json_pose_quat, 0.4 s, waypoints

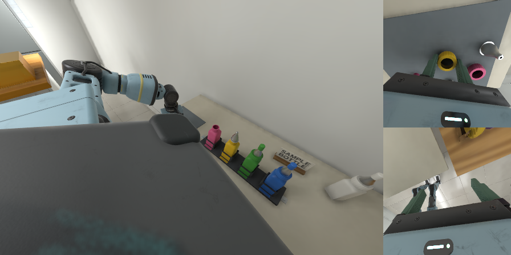R 352 -363 251, 0 -1 -100, 0 -100 1, 110. L 319 572 24, -2 0 -100, -98 18 2, 43. Base. Head 58 47. Camera 133 68 560, 36 59 -73, 85 -52 0
{"right": {"position": [0.352, -0.363, 0.251], "rotation": [0.003, 1.000, 0.000, 0.001], "gripper": 0.110}, "left": {"position": [0.319, 0.572, 0.024], "rotation": [0.005, 0.641, -0.768, -0.006], "gripper": 0.043}, "base": [0.000, 0.000, 0.000], "head": [1.020, 0.812]}

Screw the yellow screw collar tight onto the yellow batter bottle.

{"left": {"position": [0.346, 0.511, 0.082], "rotation": [0.004, 0.663, -0.749, -0.005], "gripper": 0.033}}
